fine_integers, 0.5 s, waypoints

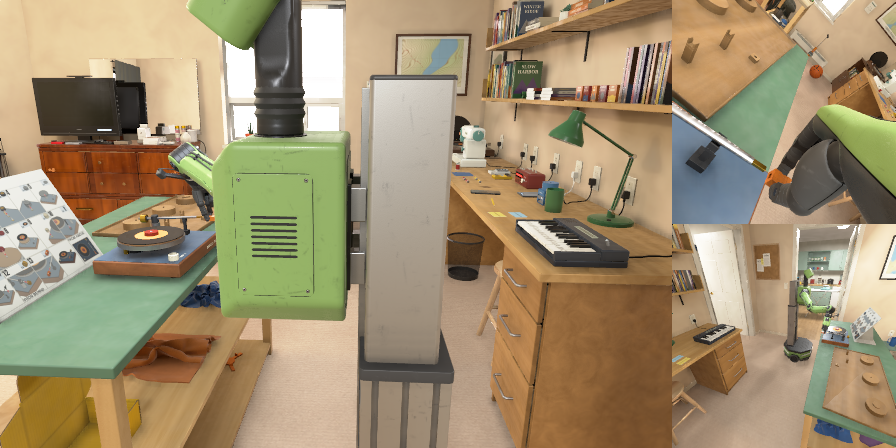R 418 -753 108, -14 -1 -99, -4 -100 2, 1, tips 16 36 124, 16 59 125, 7 45 62, -10 43 56. Base. Camera -61 614 475, 6 -96 -27, -100 -6 0
41813,-75332,10805,31181,-720,-2187,122,1599,3573,12360,1645,5892,12532,666,4500,6233,-987,4326,5584,0,0,0

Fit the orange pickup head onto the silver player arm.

42632,-75129,11451,30960,-597,-1895,59,1899,5173,11760,1874,4152,11813,662,4500,6221,-986,4334,5586,11,0,6
